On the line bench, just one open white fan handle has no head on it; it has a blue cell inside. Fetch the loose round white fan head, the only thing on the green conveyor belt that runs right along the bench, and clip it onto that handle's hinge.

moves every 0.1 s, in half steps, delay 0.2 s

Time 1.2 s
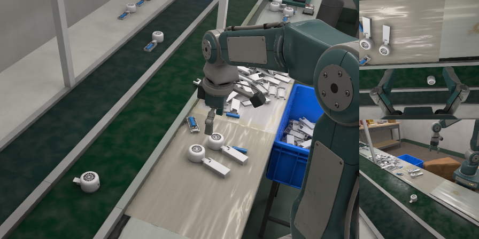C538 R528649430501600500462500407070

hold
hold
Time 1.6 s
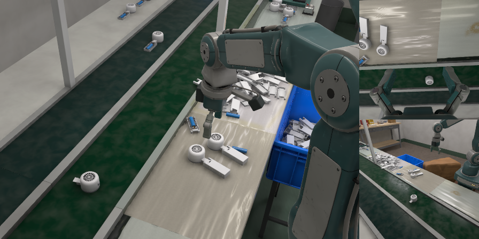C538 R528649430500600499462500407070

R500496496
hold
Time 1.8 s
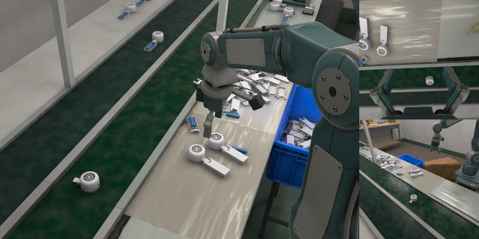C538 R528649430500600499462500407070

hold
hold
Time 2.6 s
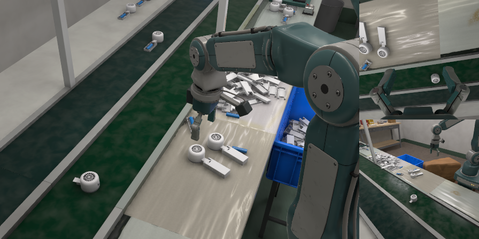C538 R521652430501600500446500416070

R417546517500568500500
R417546517500568500500
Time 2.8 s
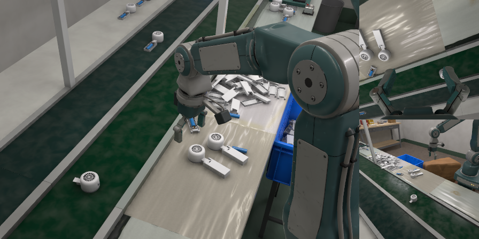C538 R513657432500600499429500430070

R417546517500568502500
R417544517500570502500
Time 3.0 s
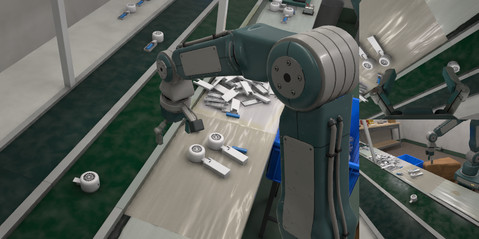C538 R504663434501600499413501451070

R417544517500570502500
R417544517500568502500
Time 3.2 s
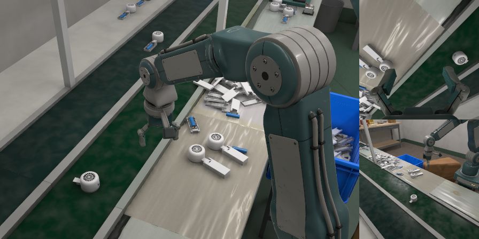C538 R495668436501600499403500474070

R417546517502568502500
R417546517502568502500
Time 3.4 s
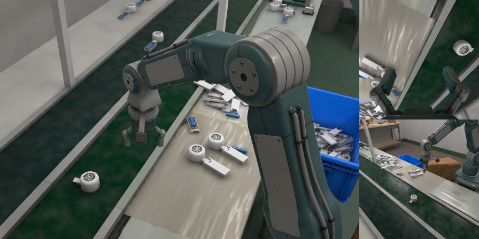C538 R485673438501600499400501500070

R417544517500570502500
R419544517500570502500
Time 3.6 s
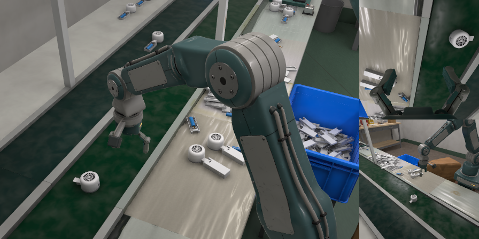C538 R476679440501600500403501525070

R419548517500568502500
R421550517502568502500
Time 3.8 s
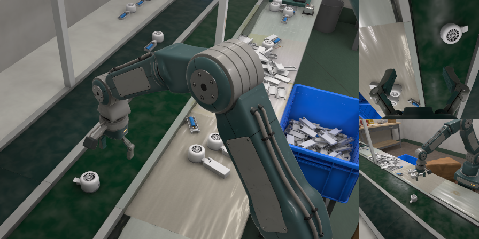C538 R467684442501600499413501550070

R423554515502568502500
R429556515500566502500
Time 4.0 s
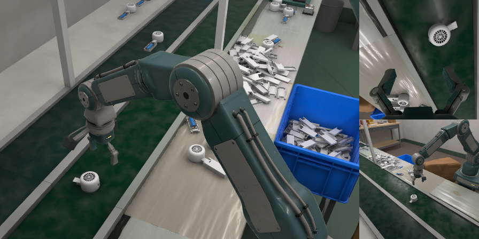C538 R458689443500600499428501570070

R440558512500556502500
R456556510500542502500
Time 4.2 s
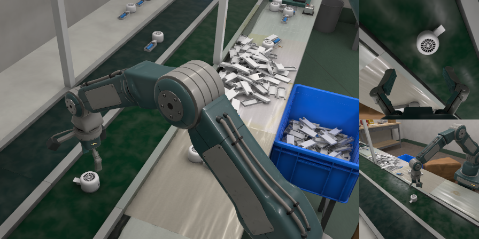C538 R450696445500600500448500586070

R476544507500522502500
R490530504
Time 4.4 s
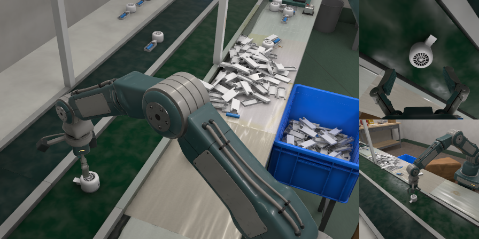C538 R444702446500600500466500594070

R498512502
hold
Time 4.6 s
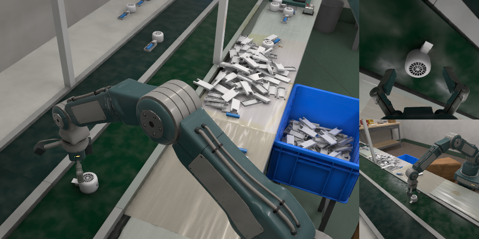C538 R442707447500600499472501596070

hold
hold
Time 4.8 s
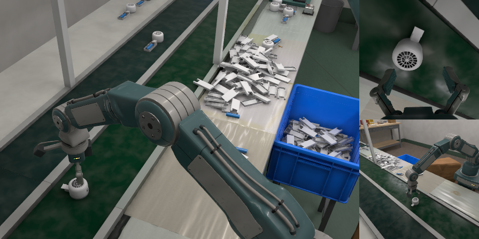C538 R441709447500600500472500596070

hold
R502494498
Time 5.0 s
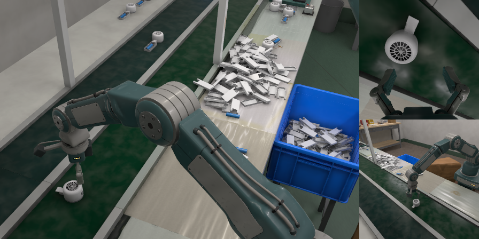C538 R441708447500600500472500596070

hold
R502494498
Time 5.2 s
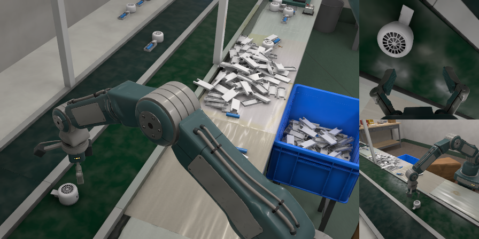C538 R441708447500600500472500596070

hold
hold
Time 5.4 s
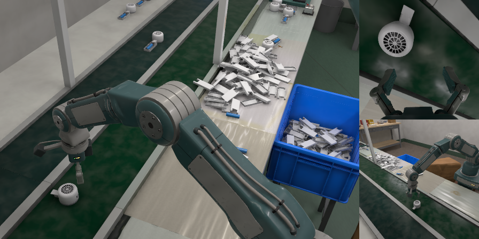C538 R441708447500600500472500596070

hold
R500500492500510500500
R495502484500522500500
R491502476500530500500
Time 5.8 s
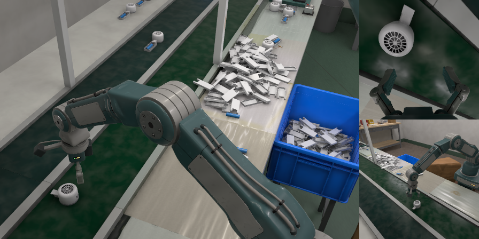C538 R441708447500600500472500596070

R489502472502534500500
R487504468502536500500
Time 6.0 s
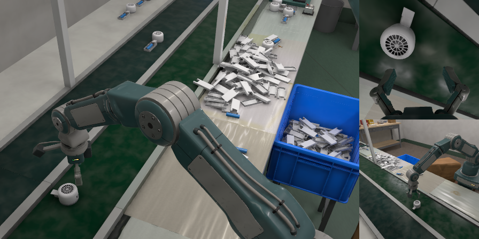C538 R441709445500600500479500598070

R487506468500534500500
R485514473500524500500
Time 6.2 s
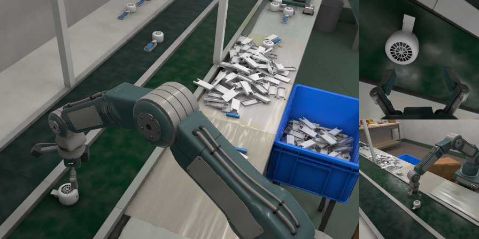C538 R440709442500600500492500600070

R485526477500514500500
R489526486
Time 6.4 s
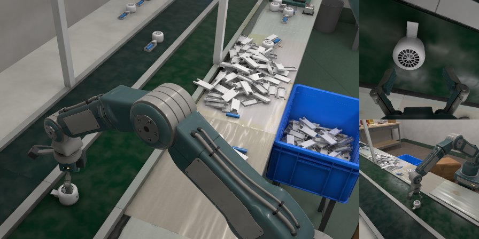C538 R438710439500600501505499600070

R494518496
R498508500
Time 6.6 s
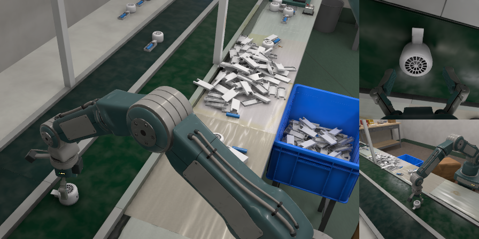C538 R436713436500600501511499599070

hold
hold
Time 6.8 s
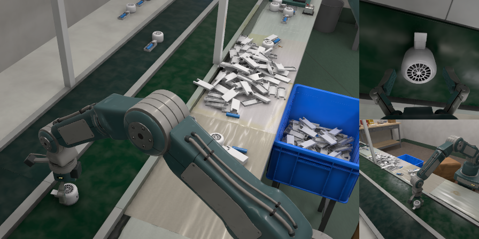C538 R435715436500600501511499599070

R502496500500500500460
R502496500500500500460
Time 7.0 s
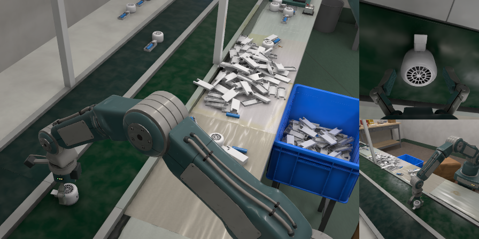C538 R435716436500600501511499599070

R500496500500500500460
R502496500500500500460
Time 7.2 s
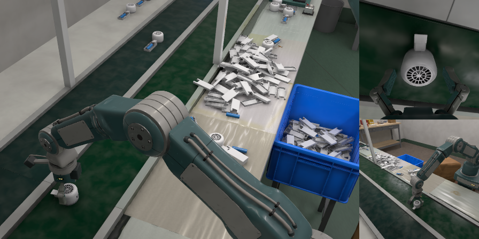C538 R435716436500600501511499599068

R502500500500500500490
R502500500500500500490
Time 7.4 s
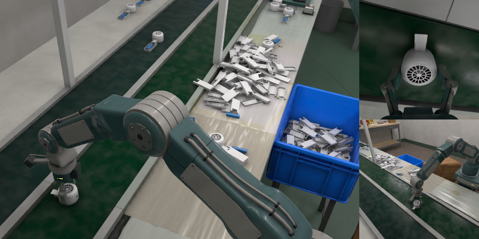C538 R435716436500600501511499599052

R502500500500500500490
hold
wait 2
